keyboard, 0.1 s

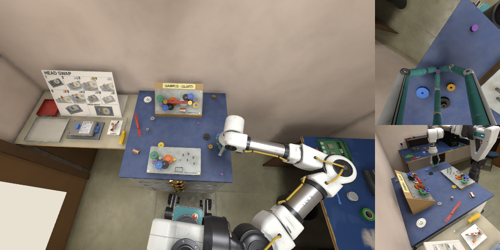R 193 891 317, 0 100 0, -100 0 -5, 10, tips 0 -10 199, 10 6 199, -10 6 199. Base. Camera 903, 0 88 48, 100 0 0

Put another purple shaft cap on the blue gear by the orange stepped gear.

> a1 r6 x10
